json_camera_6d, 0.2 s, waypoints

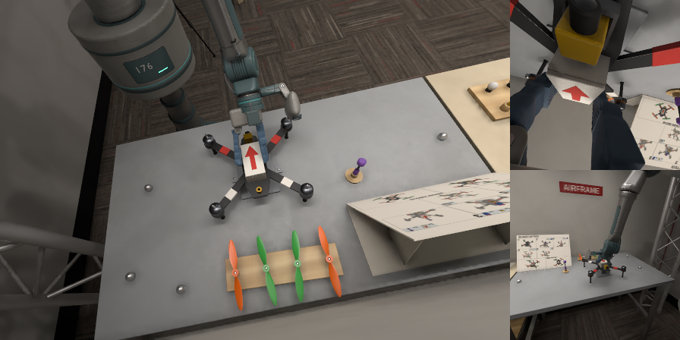R 21 -33 674, 22 94 27, 98 -22 -4, 58. Base. Camera 684, -12 -45 -89
{"arm": {"position": [0.021, -0.033, 0.674], "rotation": [-0.024, -0.270, 0.963, 0.975, -0.218, -0.036], "gripper": 0.058}, "base": [0.000, 0.000, 0.000]}

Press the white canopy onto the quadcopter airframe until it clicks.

{"arm": {"position": [0.021, -0.029, 0.684], "rotation": [-0.024, -0.264, 0.964, 0.973, -0.227, -0.038], "gripper": 0.048}, "base": [0.000, -0.001, 0.000]}
